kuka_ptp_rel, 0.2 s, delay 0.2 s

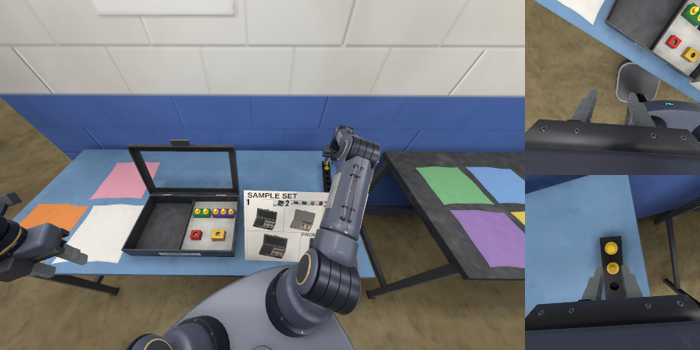R joints 41 56 -8 43 -7 56 -9, 525 -652 65, 16 -11 -98, -55 -83 0, 28. L joints 16 -9 10 107 -19 80 -3, 316 321 331, 0 0 -100, 1 -100 0, 50. Torso joints 590. Base. Head -24 49. Camera 44 -33 751, 60 -27 -75, -41 -91 0

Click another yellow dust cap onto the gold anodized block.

R: PTP_REL {A1 0.19, A2 0.99, A3 0.01, A4 -0.18, A5 0.04, A6 -0.83, A7 0.01}
